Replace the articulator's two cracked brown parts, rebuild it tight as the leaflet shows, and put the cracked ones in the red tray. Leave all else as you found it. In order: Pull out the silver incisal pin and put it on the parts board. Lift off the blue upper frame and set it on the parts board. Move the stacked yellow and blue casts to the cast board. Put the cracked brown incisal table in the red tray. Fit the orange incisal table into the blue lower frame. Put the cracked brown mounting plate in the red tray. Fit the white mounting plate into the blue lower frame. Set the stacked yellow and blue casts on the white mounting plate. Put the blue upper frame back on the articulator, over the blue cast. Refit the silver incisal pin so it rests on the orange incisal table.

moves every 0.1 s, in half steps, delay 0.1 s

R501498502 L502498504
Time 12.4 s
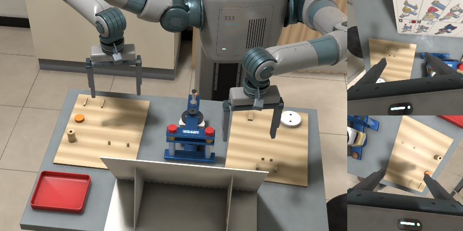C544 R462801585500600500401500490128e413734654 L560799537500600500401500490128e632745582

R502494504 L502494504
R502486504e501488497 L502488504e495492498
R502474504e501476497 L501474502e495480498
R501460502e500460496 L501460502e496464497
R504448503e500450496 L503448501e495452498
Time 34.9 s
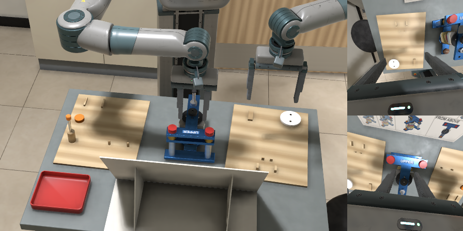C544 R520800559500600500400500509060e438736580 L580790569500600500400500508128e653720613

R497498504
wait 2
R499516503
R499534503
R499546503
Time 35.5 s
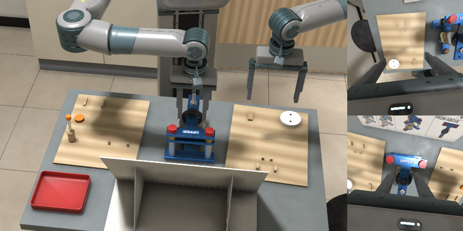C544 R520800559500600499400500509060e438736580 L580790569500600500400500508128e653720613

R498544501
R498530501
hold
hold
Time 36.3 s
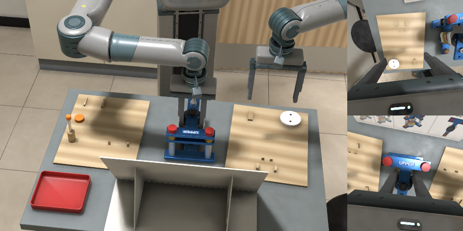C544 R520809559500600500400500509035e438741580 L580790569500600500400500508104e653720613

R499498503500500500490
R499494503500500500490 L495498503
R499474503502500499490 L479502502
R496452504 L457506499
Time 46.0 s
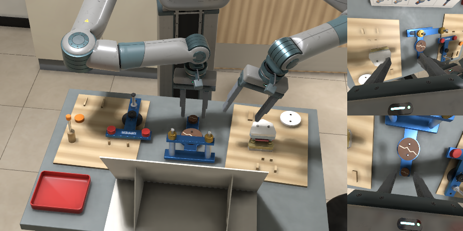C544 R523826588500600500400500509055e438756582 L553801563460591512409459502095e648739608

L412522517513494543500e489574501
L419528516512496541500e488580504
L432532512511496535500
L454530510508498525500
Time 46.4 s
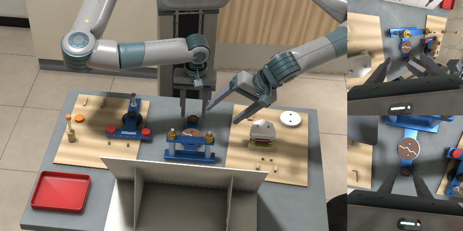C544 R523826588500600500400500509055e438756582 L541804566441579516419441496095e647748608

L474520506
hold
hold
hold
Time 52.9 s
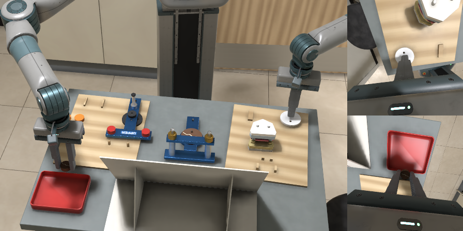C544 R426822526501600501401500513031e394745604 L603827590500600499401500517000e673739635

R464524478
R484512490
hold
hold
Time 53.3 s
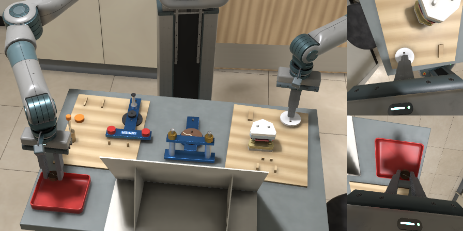C544 R420826522500600500401500513031e395747603 L603827590500600499401500517000e673739635

hold
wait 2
R502498504
R504496503 L501500502
hold
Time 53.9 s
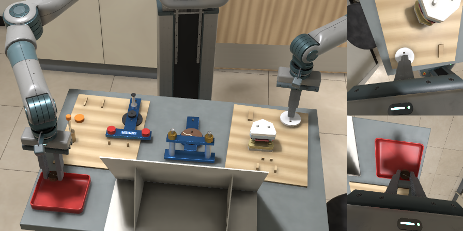C544 R420826522500600500401500513031e396747603 L603827590500600499401500517000e673739635

hold
L501498502
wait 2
R500508504 L501498502500500500540
R501520506 L501498502500500500540
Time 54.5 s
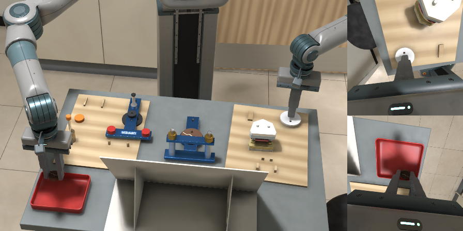C544 R420826522500600500401500513031e396747603 L603827590500600499401500517018e673739635

R501530506 L501498502500500500540
R502534504 L501498502500500500540
R502534504 L501498502500500500526
R502530504
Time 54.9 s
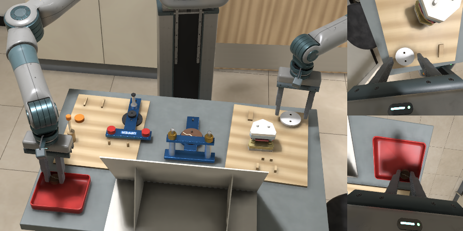C544 R420831522500600500401500513031e396748603 L603827590500600500401500517084e673739635

R501518502
R501508502
hold
hold
R499500503500500500523
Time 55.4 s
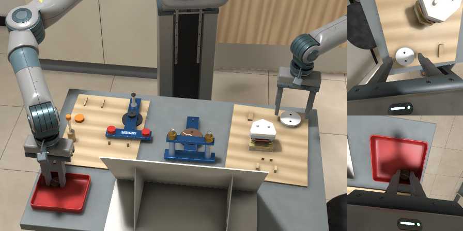C544 R420834522500600500401500513031e397750603 L603827590500600500401500517084e673739635

hold
hold
hold
R502484504
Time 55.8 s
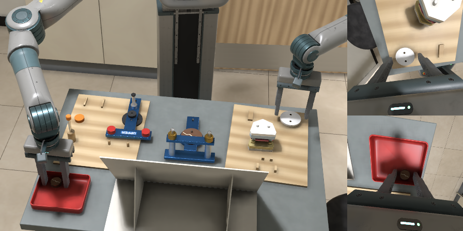C544 R420835522500600500401500513054e397751603 L603827590500600500401500517084e673739635

R502462504
R496436515
R486418539e462456526
R473418570500498500500
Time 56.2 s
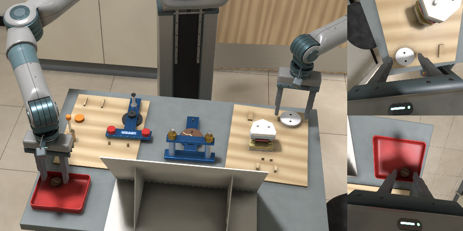C544 R420828523500600500401500513054e395748604 L603827590500600500401500517084e673739635

R461438600 L499498503
R452464623502496499500
R448486632
R450500635
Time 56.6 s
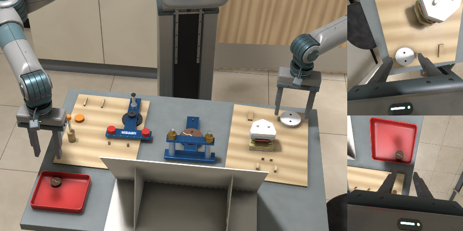C544 R412819542499600499401499512054e379741620 L603827590500600500401500517084e673739635

R455510637502498499500
R470514641502498499500
R489516642502496499500
R520518638
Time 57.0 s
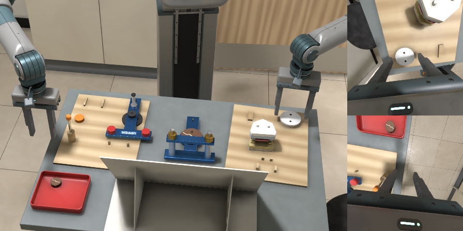C544 R407820561499600499401500511054e370740635 L603827590500600500401500517084e673739635

R552518626502496499500
R582516609
R604514586
R605518566504498498500e511510472
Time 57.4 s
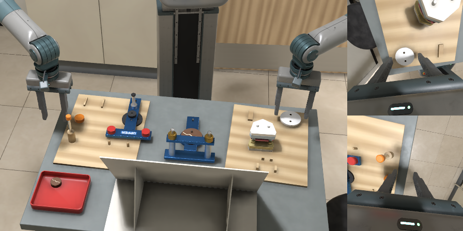C544 R417824583499600499400499509054e364740648 L603827590500600500401500517084e673739635

R589524547
R560524530
R533516517
hold
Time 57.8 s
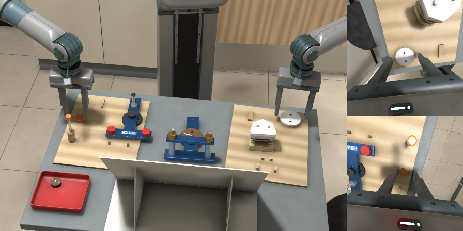C544 R429827589500600500400500508054e366741644 L603827590500600500402500517084e673739635

hold
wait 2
R501506502
R504512503
R502516504
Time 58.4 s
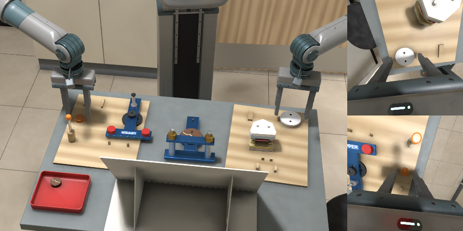C544 R430828589500600500400500508054e366742643 L603827590500600500401500517084e673739635

R502514504498500501500
R501518502
R501522502
R501518502
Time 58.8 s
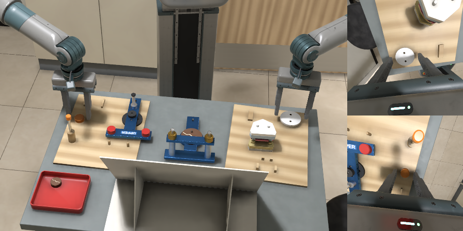C544 R430831590500600500400500508054e366743642 L603827590500600500401500517084e673739635

hold
hold
hold
R501498502500500500460
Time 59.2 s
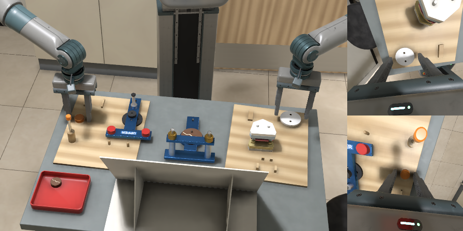C544 R430833589500600500400500508054e367744642 L603827590500600500401500517084e673739635

R501498502500500500460
R501498502500500500464
hold
R501494502
R507478501
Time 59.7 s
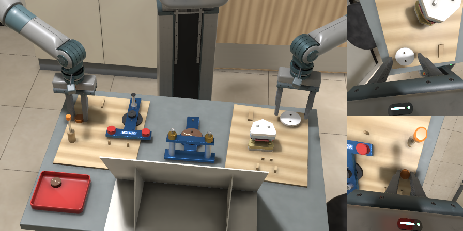C544 R430833589500600500400500508031e367744642 L603827590500600500401500517084e673739635

R519456502
R547440501
R579432501
R607438500e545500412
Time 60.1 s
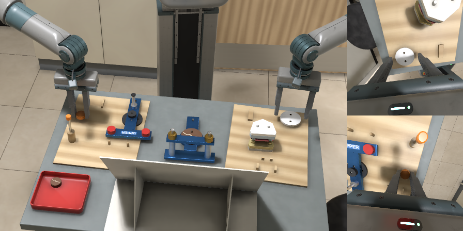C544 R433828589500600500400500508031e367743641 L603827590500600500401500517084e673739635

R624446498e559500394
R631460499e569508389
R634468500e581510385
R637478500
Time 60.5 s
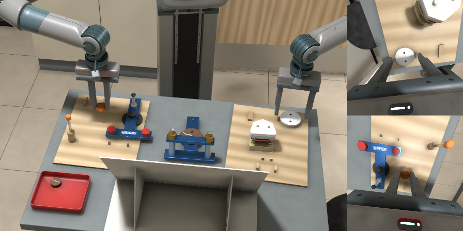C544 R452819589499600500400499508031e375743625 L603827590500600500401500517084e673739635

R637486500
R637492500
R639498500
R637506500
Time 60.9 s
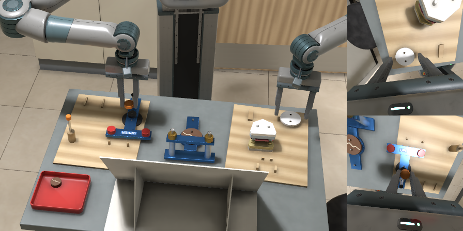C544 R477816588499600500400499508031e397747602 L603827590500600500401500517084e673739635

R636512499
R636520499e631526427
R634524500e629524437
R630530500
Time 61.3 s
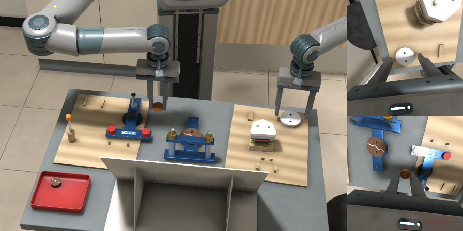C544 R497818588499600500400499508031e413750592 L603827590500600500401500517084e673739635

R622534501
R598540500
R572540502
R538530501
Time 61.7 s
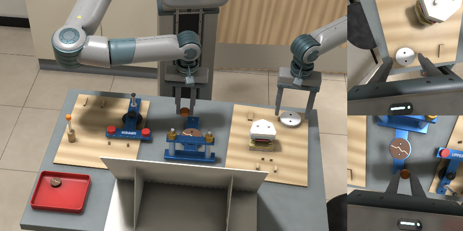C544 R520825588499600500400499508031e437756583 L603827590500600500401500517084e673739635

hold
hold
hold
hold
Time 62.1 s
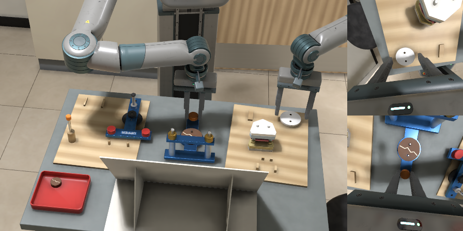C544 R523828588500600500400500508031e439758583 L603827590500600500401500517084e673739635

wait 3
R496498502
hold
R496498502
R496498502
hold
